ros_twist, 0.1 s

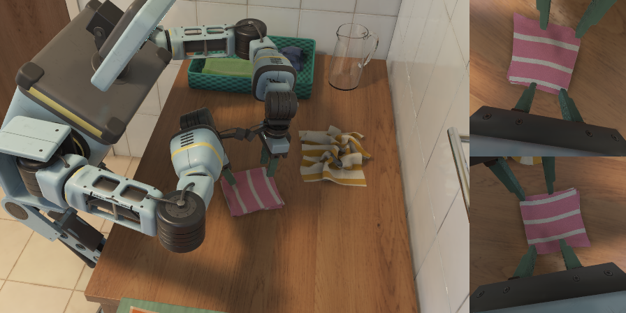R 417 30 67, 33 16 -93, 52 -86 4, 45. L 514 89 65, -9 -10 -99, -50 86 -4, 45. Base. Camera 660 -848 1021, -18 69 -70, 97 25 0

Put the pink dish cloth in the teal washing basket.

right_twist: {linear: {x: -0.041, y: 0.092, z: 0.014}, angular: {x: -0.03, y: 0.00, z: 0.03}}
right_gripper: {position: 0.049}
left_twist: {linear: {x: -0.056, y: 0.091, z: 0.019}, angular: {x: -0.03, y: -0.04, z: 0.12}}
left_gripper: {position: 0.049}
cmd_vel: {linear: {x: 0.000, y: 0.000}, angular: {z: 0.00}}
